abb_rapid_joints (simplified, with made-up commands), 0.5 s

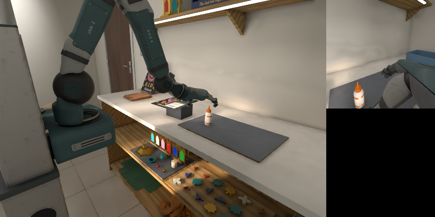R joints 18 19 142 -43 50, 545 -116 145, 64 28 -71, 55 -82 17, 96, tips 15 -12 123, 21 106 124, 4 106 125. Torso joints 615. Base. Camera -72 -582 379, 61 73 -32, 76 -65 -2
MoveAbsJ [17.5,18.8,142.0,-42.8,50.5], v10, fine, tool0;
g_MoveTo 96.0;
Set_thumb [14.9,-11.7,123.1];
Set_index [21.0,105.9,124.1];
Set_middle [3.6,106.1,125.0];
Set_torso [614.9];
Set_base [0.0,0.0,0.0];

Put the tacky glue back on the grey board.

MoveAbsJ [17.1,3.0,141.2,-13.1,24.8], v300, fine, tool0;
Set_thumb [14.9,-12.0,123.4];
Set_index [20.9,105.9,124.5];
Set_base [0.1,0.0,0.0];
